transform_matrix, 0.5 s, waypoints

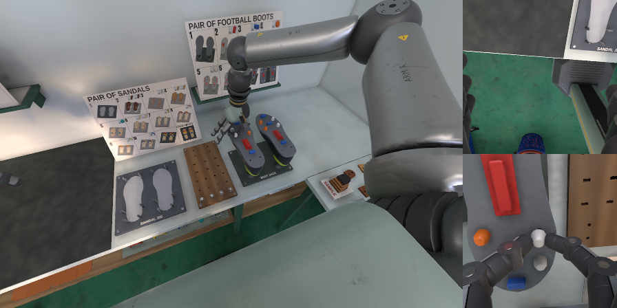R 570 -217 156, 1 3 -100, 1 100 3, 9, tips 0 -15 145, 23 84 142, 0 12 146, -23 88 141. L 453 425 333, 0 0 -100, 0 -100 0, 126, tips 0 76 145, 23 -74 147, 0 -74 147, -23 -74 147. Base. Head -21 53. Camera 124 -26 660, 56 -22 -80, -36 -93 0
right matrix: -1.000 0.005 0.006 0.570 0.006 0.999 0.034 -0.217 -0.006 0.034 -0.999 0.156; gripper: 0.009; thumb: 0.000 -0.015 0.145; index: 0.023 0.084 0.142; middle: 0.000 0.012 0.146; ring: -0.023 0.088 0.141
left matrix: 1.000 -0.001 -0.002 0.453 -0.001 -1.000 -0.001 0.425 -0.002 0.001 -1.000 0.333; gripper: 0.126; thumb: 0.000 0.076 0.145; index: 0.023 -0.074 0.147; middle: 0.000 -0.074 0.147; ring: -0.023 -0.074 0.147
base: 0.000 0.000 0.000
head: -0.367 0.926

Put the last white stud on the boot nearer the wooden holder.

right matrix: -1.000 0.005 0.007 0.570 0.005 0.999 0.033 -0.216 -0.006 0.033 -0.999 0.147; gripper: 0.000; thumb: 0.000 -0.005 0.141; middle: 0.000 -0.002 0.141; ring: -0.023 0.092 0.137
left matrix: 1.000 -0.001 -0.003 0.453 -0.001 -1.000 0.000 0.425 -0.003 0.000 -1.000 0.333
